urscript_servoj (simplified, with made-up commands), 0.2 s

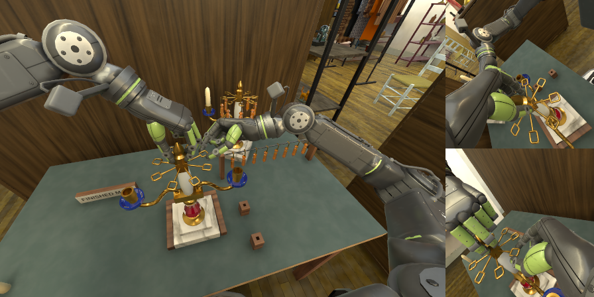R joints 53 55 -42 119 103 -50 49, 408 -63 287, -35 81 -47, 92 39 0, 7, tips 15 31 124, 15 61 126, 6 45 63, -10 43 56, -22 42 50. L joints 108 31 -84 100 126 -70 -30, 382 1 317, 0 0 -100, 18 98 0, 16, tips 22 -32 127, 23 -65 125, 3 -62 123, -10 -40 66, -21 -39 60. Torso joints 346. Base. Head -15 42. Camera 103 -23 572, 72 -19 -67, -26 -97 0
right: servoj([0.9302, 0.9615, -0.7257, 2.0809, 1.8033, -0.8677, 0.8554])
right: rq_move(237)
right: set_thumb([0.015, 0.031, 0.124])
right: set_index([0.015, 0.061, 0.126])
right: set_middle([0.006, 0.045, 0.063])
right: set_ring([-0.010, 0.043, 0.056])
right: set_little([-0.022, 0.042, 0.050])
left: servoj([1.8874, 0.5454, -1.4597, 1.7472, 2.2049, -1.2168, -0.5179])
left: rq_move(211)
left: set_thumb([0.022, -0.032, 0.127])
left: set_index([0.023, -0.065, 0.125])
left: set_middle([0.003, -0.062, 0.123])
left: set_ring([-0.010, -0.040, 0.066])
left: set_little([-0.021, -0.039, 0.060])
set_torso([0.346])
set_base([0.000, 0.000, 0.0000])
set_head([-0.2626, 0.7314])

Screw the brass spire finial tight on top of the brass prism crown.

right: servoj([0.9304, 0.9611, -0.7250, 2.0788, 1.8050, -0.8689, 0.8529])
right: rq_move(255)
right: set_thumb([0.016, 0.046, 0.120])
right: set_index([0.017, 0.047, 0.121])
right: set_ring([-0.010, 0.044, 0.055])
right: set_little([-0.021, 0.042, 0.050])
left: servoj([1.8719, 0.5300, -1.4437, 1.7234, 2.2251, -1.2523, -0.5780])
left: rq_move(253)
left: set_thumb([0.011, -0.053, 0.119])
left: set_index([0.021, -0.047, 0.119])
left: set_middle([0.005, -0.048, 0.116])
set_base([0.000, 0.000, -0.0001])
